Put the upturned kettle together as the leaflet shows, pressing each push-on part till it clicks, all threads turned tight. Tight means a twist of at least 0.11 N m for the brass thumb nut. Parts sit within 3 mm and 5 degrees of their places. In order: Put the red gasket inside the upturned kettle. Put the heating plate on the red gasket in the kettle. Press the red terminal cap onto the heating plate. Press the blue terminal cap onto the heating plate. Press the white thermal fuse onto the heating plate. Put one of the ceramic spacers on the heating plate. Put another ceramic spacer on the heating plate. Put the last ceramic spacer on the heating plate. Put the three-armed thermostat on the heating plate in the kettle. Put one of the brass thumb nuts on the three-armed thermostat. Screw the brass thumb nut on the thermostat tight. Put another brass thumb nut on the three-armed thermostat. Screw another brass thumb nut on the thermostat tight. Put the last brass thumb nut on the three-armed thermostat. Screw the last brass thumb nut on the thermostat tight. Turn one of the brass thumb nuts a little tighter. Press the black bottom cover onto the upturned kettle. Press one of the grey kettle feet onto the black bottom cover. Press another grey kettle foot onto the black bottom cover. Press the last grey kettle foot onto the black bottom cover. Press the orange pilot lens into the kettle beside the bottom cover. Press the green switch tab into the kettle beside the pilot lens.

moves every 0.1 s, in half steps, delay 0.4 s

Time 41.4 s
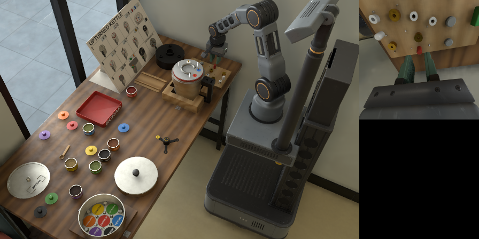C551 R545842619500600500412500548024e579733569

R500512500500502500500
R500524500
R500528500
R500524500
R500518498
R500512500
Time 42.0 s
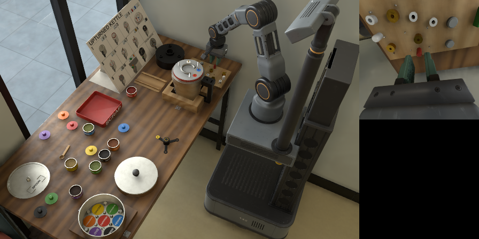C551 R545844620500600500413500549024e578734570

R500508500
hold
hold
R500498500500500500476
hold
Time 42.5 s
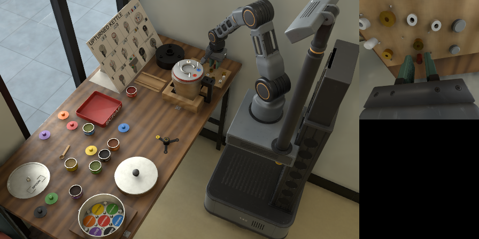C551 R545850619500600500413500549024e576736573

R500500500
hold
hold
hold
hold
hold
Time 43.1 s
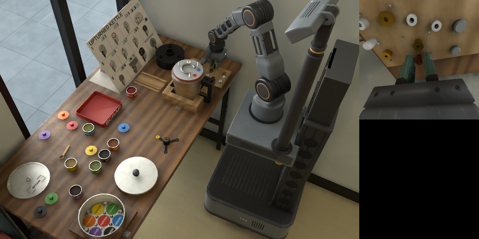C551 R545850620500600500413500549017e576736573

R500480500
R499456498
R496436491500502500500
R492424484500506500500
R485414470500510500500
R476410455500514500500
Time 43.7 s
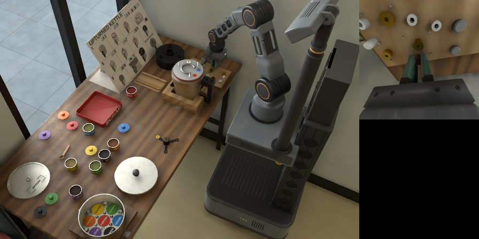C551 R545849620500600500413500549011e577735572

R470412443500518500500
R466416438498520500500
R465420434498522500500
R463422431498522500500
R462424429498522500500
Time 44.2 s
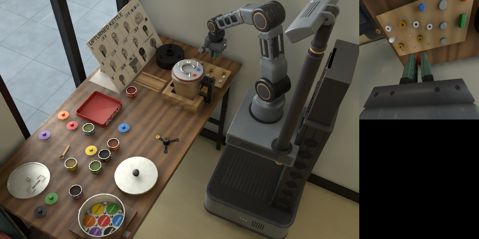C551 R541827613500600501417500555011e584728558

R460428429498522500500
R458430426498520500500
R459432424500520500500
R459436422500520500500
R459444424498516500500
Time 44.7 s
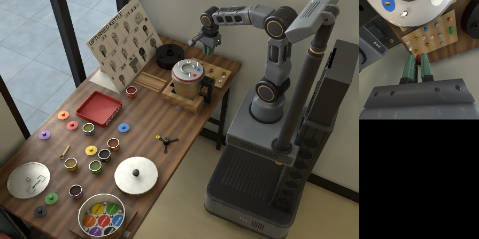C551 R531805594501600500430500571011e593725544

R463462433498512500500
R470484447498508501500
R481518469
R491552487
R497578497
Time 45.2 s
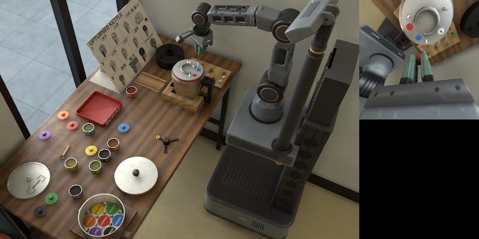C551 R521786573501600501444500583011e598725540

R498588500
R500570500
R500542500
R500518500
R502506500
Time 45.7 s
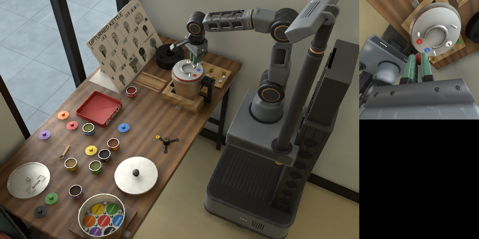C551 R516794566501600499446501584011e595725541

hold
hold
R498502501502500499500
R498504501
R498506500502502499500
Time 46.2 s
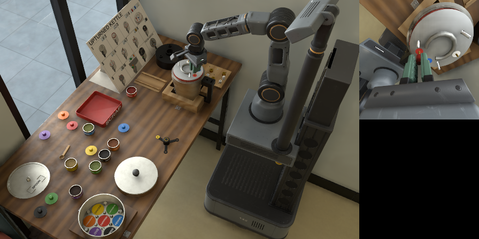C551 R516805566500600499446501584011e592725542

R500508500
R500510500
R502512500
R502512500
R500512500
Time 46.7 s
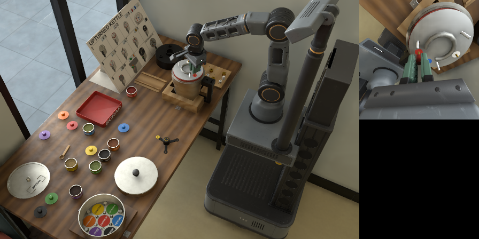C551 R516806566501600501447500585011e591725542

R500514500
R500512500
R500514500
R500516500
R500518500
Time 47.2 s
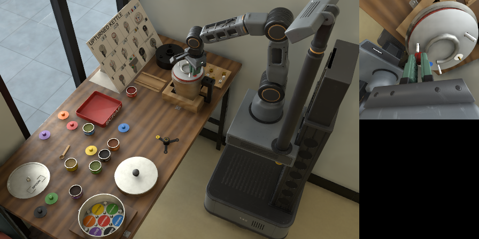C551 R516809566501600501447500585011e590725542

R500516500
R500506502
R500500502
R500494500
R500492500
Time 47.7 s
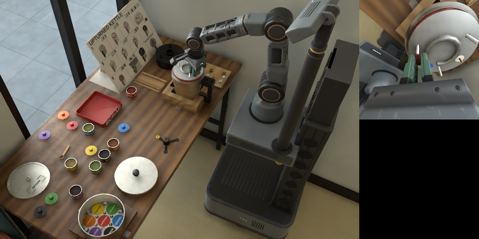C551 R516810566501600501447499585011e590725542

hold
hold
hold
R500502502
R500504502500500500510
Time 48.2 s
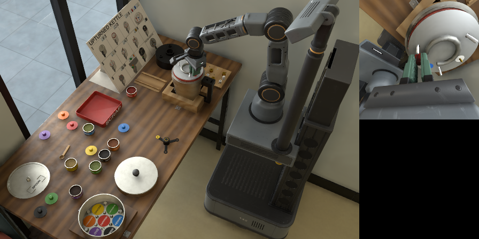C551 R516810566502600501447500585011e590725542

R500504500500500500506
hold
hold
hold
hold
R500498500
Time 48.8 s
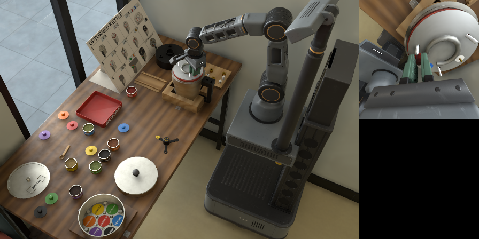C551 R516810566502600501447500585016e589725543

R500492500
R500486500
R502486500
R502488500500500500483
R500492500500500502500
hold
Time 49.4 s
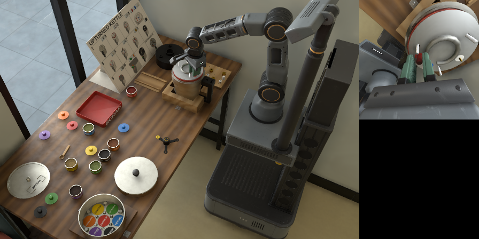C551 R516810566501600501447500585017e590725542

hold
hold
R500504500
R500508500
R500512500
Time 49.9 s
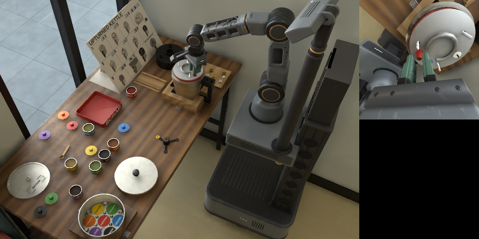C551 R516807566501600501447500585017e591725542

R500512500
R500512500
R500518500
R500522500
R500526500498500500500
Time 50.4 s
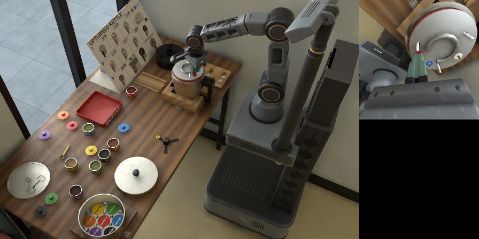C551 R516808566501600501447500585000e591725542

R500528500
R500526500
R500516500
R500504500
R500490500
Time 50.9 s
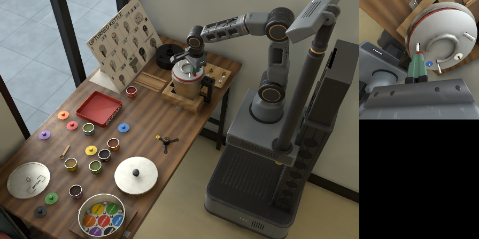C551 R516808566499600501447499585000e591725542

R500478500500500500517
R500472500
R500476500
R500486500
hold
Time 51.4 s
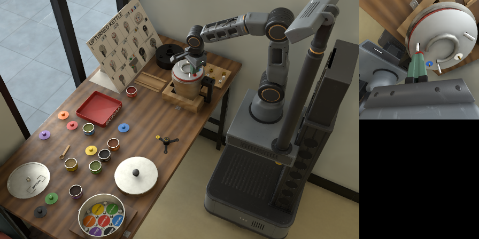C551 R516808566500600500447500585000e591725542

hold
R500500500
hold
hold
R500488500
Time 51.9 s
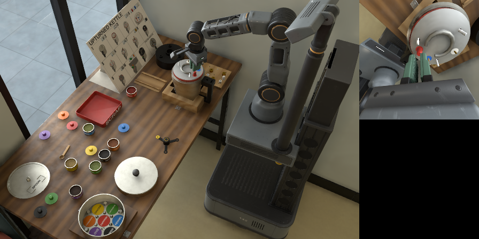C551 R516803566500600500447500585014e593725541

R501476502500498500507
R504476515
R510482535500496500500
R520488560500488500500
R528494581500482500500
R531502592500478500500
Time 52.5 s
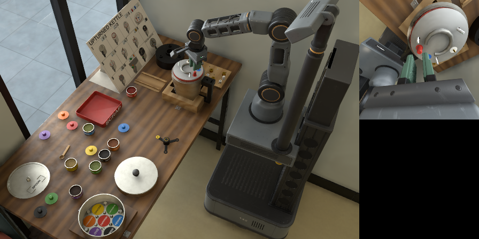C551 R516800566500600500447500585017e594725541

R531514592500476498500
R530530588500476498500
R528544581500478500500
R520554560502480500500
R512560536502486500500
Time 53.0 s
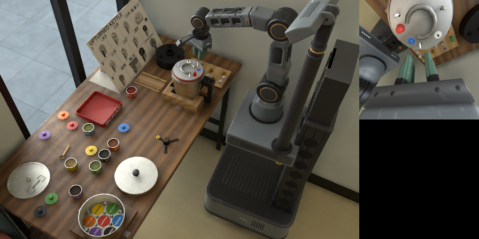C551 R522797583500600500436500577024e593725543

R504568517502492500500
R501578506
R500588500
R500594500
R500590500
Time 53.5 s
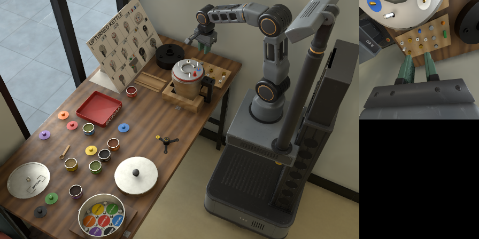C551 R528810602500600500423500564024e587726550

R500582500
R500558500
R500536500
R500514500
R500504500
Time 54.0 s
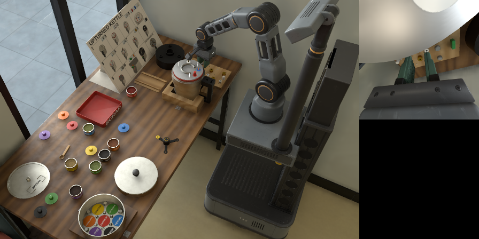C551 R528834603500600500422500563024e578730558

hold
hold
R500512500
R502524500
R502528500498502500500
R500526500
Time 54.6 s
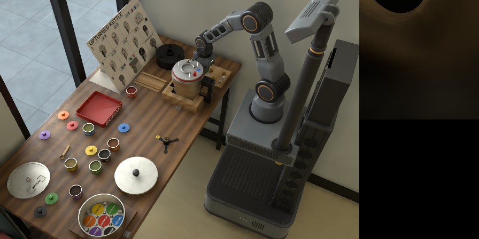C551 R528843603500600500422500563024e573732562

R500520500500500500500
R500512500
R500506500
hold
hold
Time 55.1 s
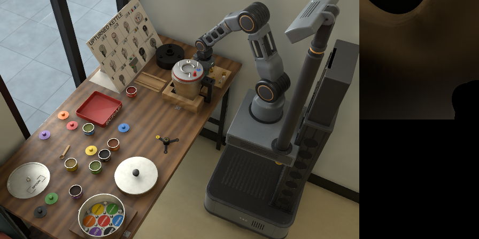C551 R529848603500600500423500564024e570735565

R500500500500500500476
hold
hold
hold
hold
hold
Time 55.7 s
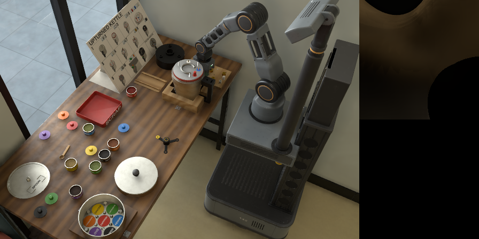C551 R528850603500600500423500563024e569735566

hold
hold
R500480500
R500458500
R500430500
R500410500
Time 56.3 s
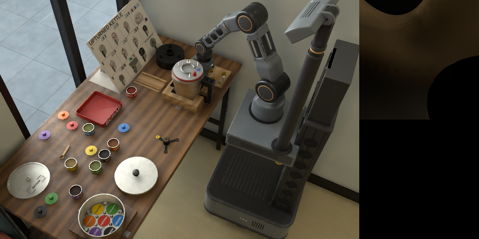C551 R528850603500600500423500563011e569735566

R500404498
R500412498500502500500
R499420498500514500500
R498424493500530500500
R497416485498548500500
